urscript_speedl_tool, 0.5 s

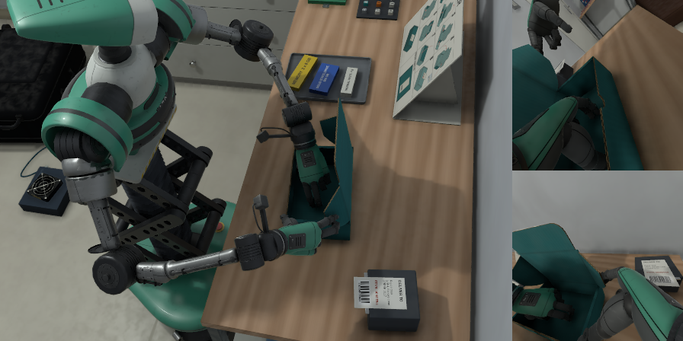R -3 1140 722, 11 64 76, 99 0 -14, 96, tips 15 -12 123, 23 109 123, 6 107 125, -10 41 66, -21 39 60. L 13 1273 897, 15 99 1, -13 1 99, 74, tips 15 -3 124, 24 -91 125, 6 -91 125, -10 -40 66, -22 -39 60. Base. Camera 1290, -9 79 61, 99 11 0

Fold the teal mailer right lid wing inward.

speedl(in_tool([0.081, 0.004, 0.067, -0.03, 0.00, 0.02]), a=5) # right
rq_move(0) # right
set_thumb([0.000, 0.000, 0.000]) # right
set_index([0.003, -0.007, 0.002]) # right
set_middle([0.000, 0.000, 0.000]) # right
set_ring([0.000, 0.000, 0.000]) # right
set_little([0.000, 0.000, 0.000]) # right
speedl(in_tool([0.000, 0.000, 0.000, 0.00, 0.00, 0.00]), a=5) # left
rq_move(102) # left
set_thumb([0.001, -0.013, 0.001]) # left
set_index([-0.004, 0.012, 0.003]) # left
set_middle([0.000, 0.008, 0.000]) # left
set_ring([0.000, 0.000, -0.003]) # left
set_little([0.001, 0.002, -0.003]) # left
set_base([0.000, 0.000, 0.000])
